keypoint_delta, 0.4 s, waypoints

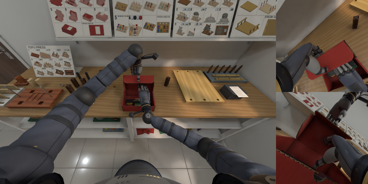R 17 540 482, -12 54 83, -8 -84 53, 96, tips 16 -6 125, 21 106 124, 4 107 125, -12 107 121, -28 105 102. L 3 412 510, 0 99 -17, 0 -17 -99, 47, tips 14 -13 125, 21 -75 126, 3 -75 125, -13 -75 122, -27 -76 109. Base. Head 0 48. Camera 1474, 0 74 67, 100 0 0

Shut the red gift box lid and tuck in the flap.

R501512504501501497501502499t502484494i500500500m500500501r500501500l500500500 L500503503499504518499498484t501493500i500505498m501504500r500501499l500500500 B500500500 E501500
